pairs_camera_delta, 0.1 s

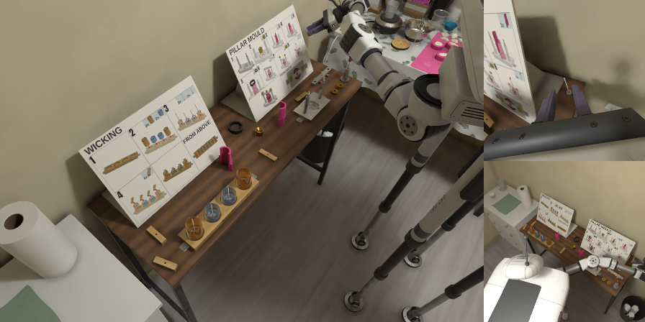R 302 -578 1486, -80 29 52, 11 -79 60, 30. Base. Camera 961, 0 -61 -79

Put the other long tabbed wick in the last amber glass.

position x=-7 y=+3 z=+5 | base forward=+0 left=+0 turn_left=+0.0
